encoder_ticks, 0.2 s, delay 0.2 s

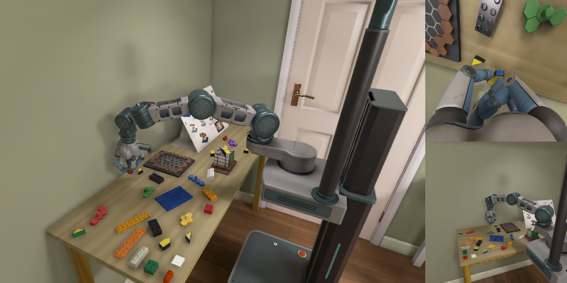R joints -1 -34 66 44 23 62 -48, 728 253 66, 19 -10 -98, 49 87 1, 21, tips 0 -20 157, -23 0 97, 0 21 158, 14 0 131. Torso joints 577. Base. Camera 29 944 701, 35 -81 -47, -91 -42 4
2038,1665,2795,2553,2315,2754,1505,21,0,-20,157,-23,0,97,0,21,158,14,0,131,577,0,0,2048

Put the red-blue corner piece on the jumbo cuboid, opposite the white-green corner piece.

2172,1504,2674,2725,2373,2778,1834,6,0,-16,156,-23,0,98,0,15,155,17,0,129,577,0,0,2048
